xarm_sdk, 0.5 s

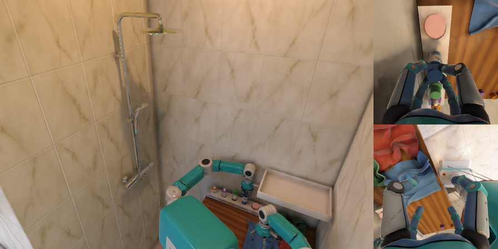R 302 -233 187, 0 0 -100, -71 70 0, 81, tips 0 -47 123, 47 0 123, 0 47 123, -47 0 123. L 547 69 132, 2 0 -100, -37 -93 0, 21, tips 0 15 122, 18 0 122, 0 -19 122, -17 0 122. Base. Camera -506 -622 1357, 53 69 -49, 79 -61 0
right.set_servo_cartesian([301.6, -232.7, 186.6, 179.9, -0.1, -134.7])
right.set_gripper_position(547)
right.move_thumb(0.0, -47.5, 123.3)
right.move_index(47.1, 0.0, 123.0)
right.move_middle(0.0, 47.1, 123.0)
right.move_ring(-47.5, 0.0, 123.3)
left.set_servo_cartesian([547.2, 68.8, 131.7, -179.8, -0.9, -21.8])
left.set_gripper_position(144)
left.move_thumb(0.0, 15.3, 121.9)
left.move_index(18.1, 0.0, 122.0)
left.move_middle(0.0, -19.4, 122.1)
left.move_ring(-16.7, 0.0, 122.2)
base.move(0.0, 0.0, 0.0)

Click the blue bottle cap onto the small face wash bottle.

right.set_servo_cartesian([302.4, -232.8, 186.7, 179.9, -0.2, -134.7])
right.set_gripper_position(549)
right.move_thumb(0.0, -47.9, 123.5)
right.move_index(47.2, 0.0, 123.5)
right.move_middle(0.0, 47.2, 123.5)
right.move_ring(-47.8, 0.0, 123.4)
left.set_servo_cartesian([548.2, 68.6, 136.4, -180.0, -0.7, -21.8])
left.set_gripper_position(45)
left.move_thumb(0.0, -11.6, 102.0)
left.move_index(-19.8, 0.0, 90.6)
left.move_middle(0.0, 19.2, 91.2)
left.move_ring(22.2, 0.0, 90.0)
base.move(0.2, 0.0, 0.0)
